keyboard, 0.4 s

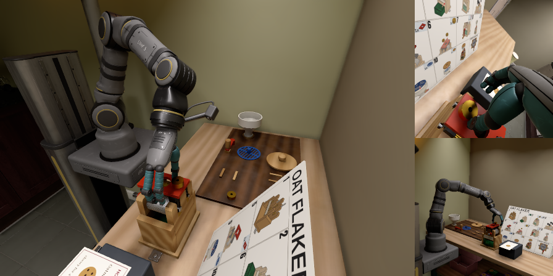R -82 277 280, 5 100 -2, -36 -1 -93, 53, tips 7 7 104, 18 73 105, 3 74 106. Base. Camera 453, -1 51 86, 100 2 0

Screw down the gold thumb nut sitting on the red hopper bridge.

> d6 f1 w15 z3 thumb 3 -2 1
